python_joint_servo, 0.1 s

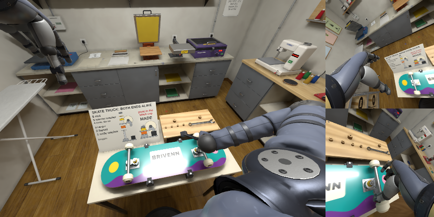R joints 54 79 -103 135 15 -85 130, 325 -377 1014, 1 0 -100, 60 -80 0, 40, tips 14 9 115, 15 84 117, 6 44 74, -10 40 66, -21 39 59. L joints 129 26 -83 101 93 -97 74, 468 48 1504, 0 0 -100, -100 0 0, 96, tips 15 12 123, 21 -106 124, 4 -106 125, -13 -107 122, -28 -104 102. Torso joints 914. Base. Camera 123 -38 1629, 64 -33 -70, -46 -89 0
right.servo_j([0.934, 1.381, -1.804, 2.353, 0.262, -1.481, 2.270])
right.gripper.move(0.040)
right.move_thumb(0.014, 0.009, 0.115)
right.move_index(0.015, 0.084, 0.117)
right.move_middle(0.006, 0.044, 0.074)
right.move_ring(-0.010, 0.040, 0.066)
right.move_little(-0.021, 0.039, 0.059)
left.servo_j([2.244, 0.462, -1.449, 1.755, 1.621, -1.698, 1.300])
left.gripper.move(0.096)
left.move_thumb(0.015, 0.012, 0.123)
left.move_index(0.021, -0.106, 0.124)
left.move_middle(0.004, -0.106, 0.125)
left.move_ring(-0.013, -0.107, 0.122)
left.move_little(-0.028, -0.104, 0.102)
torso.move(0.914)
base.move(0.000, 0.000, 0.000)

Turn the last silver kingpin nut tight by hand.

right.servo_j([1.031, 1.459, -1.701, 2.424, 0.420, -1.519, 2.137])
right.move_thumb(0.014, 0.009, 0.116)
right.move_index(0.015, 0.085, 0.117)
right.move_ring(-0.010, 0.040, 0.065)
right.move_little(-0.021, 0.039, 0.060)
left.servo_j([2.244, 0.461, -1.450, 1.753, 1.620, -1.698, 1.298])
